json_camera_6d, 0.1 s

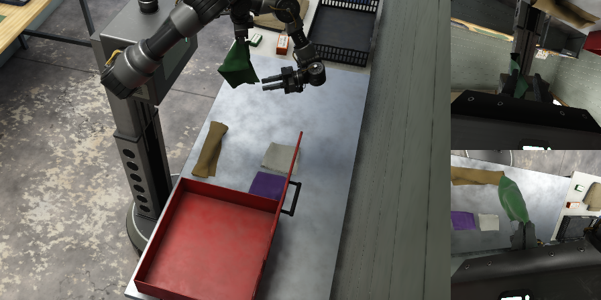R 61 -410 1739, 8 41 91, -6 -91 42, 2. L 160 -266 1900, -97 17 18, 2 77 -64, 32. Base. Camera 1545, -3 -64 -77
{"right": {"position": [0.061, -0.410, 1.739], "rotation": [-0.995, 0.085, 0.052, -0.055, -0.907, 0.418], "gripper": 0.002}, "left": {"position": [0.160, -0.266, 1.900], "rotation": [0.247, 0.619, 0.746, 0.017, 0.767, -0.642], "gripper": 0.032}, "base": [0.000, 0.000, 0.000]}

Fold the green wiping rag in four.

{"right": {"position": [0.061, -0.410, 1.739], "rotation": [-0.995, 0.085, 0.052, -0.056, -0.907, 0.418], "gripper": 0.003}, "left": {"position": [0.160, -0.266, 1.899], "rotation": [0.247, 0.619, 0.746, 0.017, 0.767, -0.642], "gripper": 0.032}, "base": [0.000, 0.000, 0.000]}
